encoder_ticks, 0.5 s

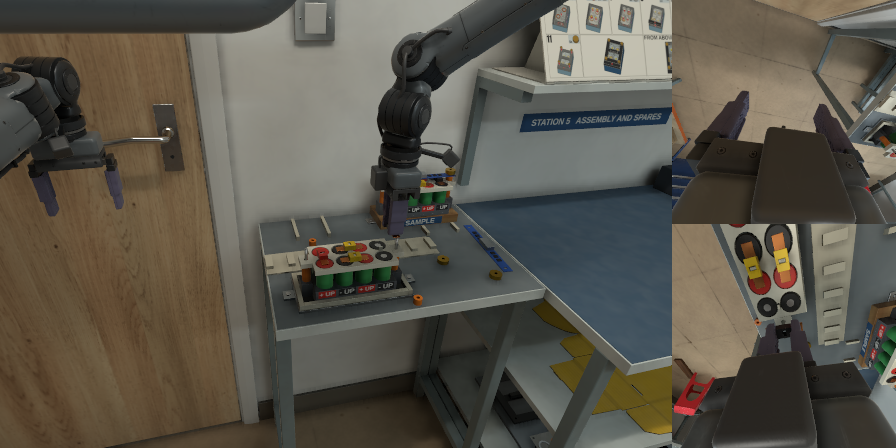R joints 52 78 -96 118 -53 -26 38, 267 -385 136, 0 0 -100, 99 -10 0, 21. L joints 1 -2 -13 106 -5 -107 18, 419 146 174, 0 0 -100, 0 -100 0, 94. Torso joints 582. Base. Camera -325 -77 507, 83 -27 -49, -30 -95 2
2642,2939,955,3396,1442,1754,2479,21,2055,2030,1901,3255,1993,829,2248,94,582,0,0,2048

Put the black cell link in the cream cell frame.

2625,2900,951,3392,1448,1725,2479,0,2055,2030,1901,3255,1993,829,2247,94,582,0,0,2048
